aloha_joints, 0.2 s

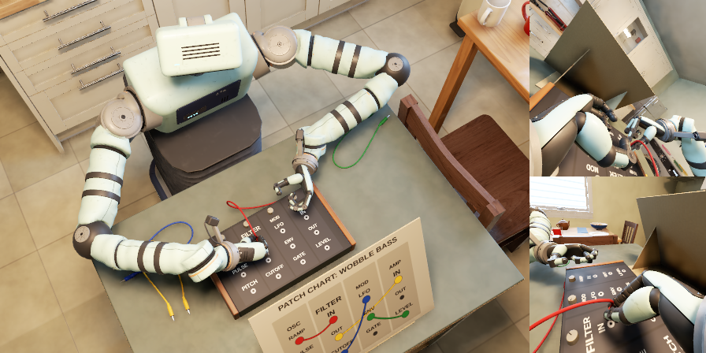R joints 84 58 -45 92 138 -79 37, 542 -71 96, -48 41 -78, 67 74 -3, 0, tips 13 29 106, 15 43 105, 5 37 54. L joints 83 71 -76 137 137 50 11, 500 19 132, 14 -99 10, -99 -14 1, 19, tips 14 -17 90, 14 -61 91, 5 -37 62. Torso joints 124. Base. Camera 988 -278 1414, -40 21 -89, 49 87 -2
[1.453, 1.234, -1.331, 2.383, 2.393, 0.874, 0.190, 0.24, 0.014, -0.017, 0.090, 0.014, -0.061, 0.091, 0.005, -0.037, 0.062, 1.462, 1.017, -0.781, 1.611, 2.415, -1.386, 0.641, 0.00, 0.013, 0.029, 0.106, 0.015, 0.043, 0.105, 0.005, 0.037, 0.054, 0.124, 0.000, 0.000, 0.000]

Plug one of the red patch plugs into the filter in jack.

[1.454, 1.233, -1.331, 2.379, 2.395, 0.870, 0.193, 0.24, 0.014, -0.017, 0.090, 0.014, -0.061, 0.091, 0.005, -0.037, 0.062, 1.449, 1.012, -0.784, 1.611, 2.402, -1.378, 0.631, 0.00, 0.014, 0.042, 0.102, 0.016, 0.035, 0.103, 0.005, 0.037, 0.054, 0.123, 0.000, 0.000, 0.000]
